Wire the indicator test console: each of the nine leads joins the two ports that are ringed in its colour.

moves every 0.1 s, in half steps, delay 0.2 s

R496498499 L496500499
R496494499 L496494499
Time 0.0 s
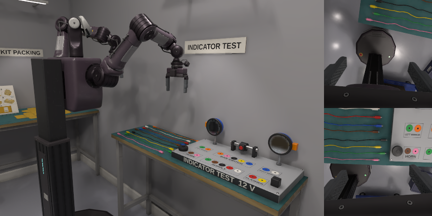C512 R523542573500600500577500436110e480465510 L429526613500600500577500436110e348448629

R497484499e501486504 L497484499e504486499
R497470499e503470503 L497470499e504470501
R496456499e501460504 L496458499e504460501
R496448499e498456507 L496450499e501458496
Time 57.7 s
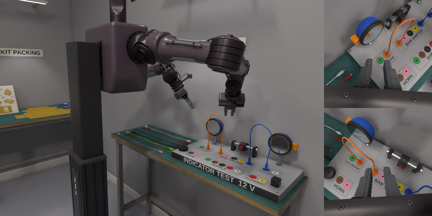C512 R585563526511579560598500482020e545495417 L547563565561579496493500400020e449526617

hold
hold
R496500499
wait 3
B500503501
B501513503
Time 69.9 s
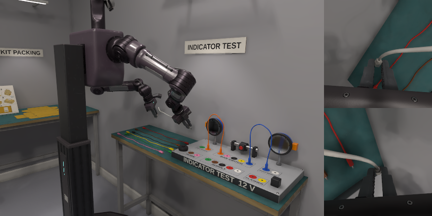C512 R546596594546580538575442530012e522518488 L495594649539587531484540410012e390548645

R494426494525520545500 L530428429476472476500
R493424498523520545500 L529428432476472476500
R494428502520518542500 L526434437477474480500
R495434504519516538500 L522440445477478482500
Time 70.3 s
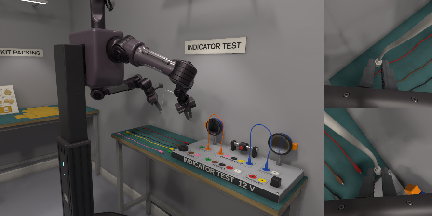C512 R545581591525582551594466508012e522509481 L503579633549583526513523404012e395555631

R493444504514514531500 L517450455481482485500
R495454504512512524500 L514458466486484488500
R496466506509508516500 L509472476491488490500
R497478505506506511500 L503482484494492494500
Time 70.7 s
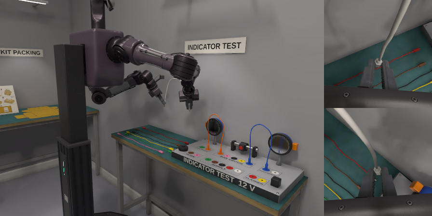C512 R544567592510580559600492494012e522504478 L508567622555580522530506405012e400558622

R497488503 L499490492
L497496497497500499500
R497498499500500500500 L497498499
hold
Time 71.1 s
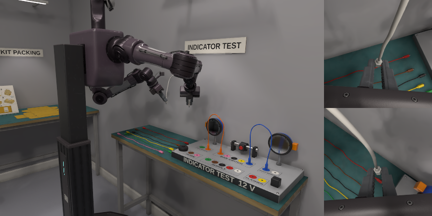C512 R544563593507579561599500490012e522503477 L509563619557579522536501407012e401558622

hold
hold
R496500501 B500498499
B500492498
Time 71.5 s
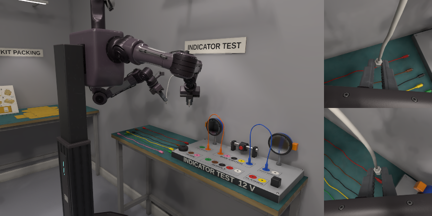C512 R544563592506579561599500490012e522503477 L509563619557579521535500406012e401558621

B500485496
B500478494
B499472491
B499467489
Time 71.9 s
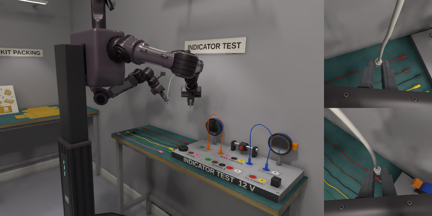C512 R548563587507579561599499489012e525503472 L513563614558579521534499406012e406558617

B499461488
B499457487
R497498499 B499453486
B499449485
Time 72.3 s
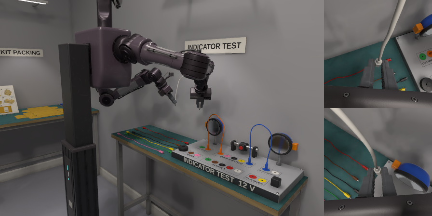C512 R560563569509579561599500485012e533503455 L527563597558579519531500405012e419558605

B499446484
B498444483
B498442482
B498442482
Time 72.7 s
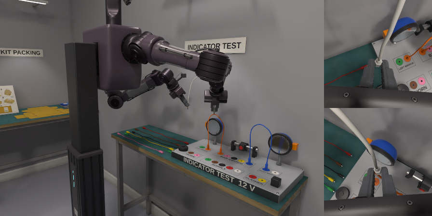C512 R577564544512579560598500480012e544503431 L545563573559579516526500403012e438558586

B499442482
B499443482
B499445483
B498447484
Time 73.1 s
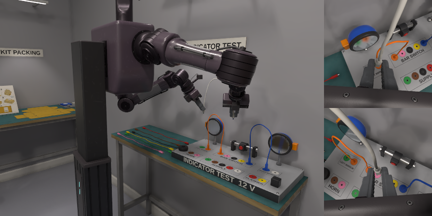C512 R591563518515579560597500475012e552503411 L561563549560579513521500402012e452558571

B498450485
B499454486
B499458487
B499462488
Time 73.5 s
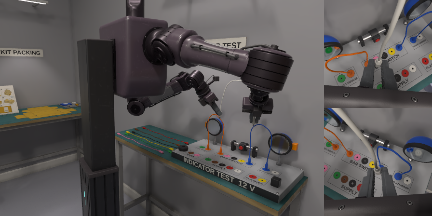C512 R606563489518579559595500470012e562503381 L577563522560579510516500401012e472558546

B499468490
B500474492
B500481494
B500487496
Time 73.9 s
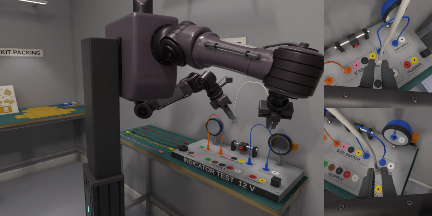C512 R614564472520579558594500467012e566503366 L586563506561579508513500401012e481558533

B500494498
hold
hold
hold
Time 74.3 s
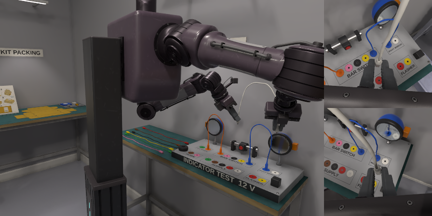C512 R616563468521579558594500467012e567503362 L588563502561579507512500401012e483558530

hold
hold
hold
hold
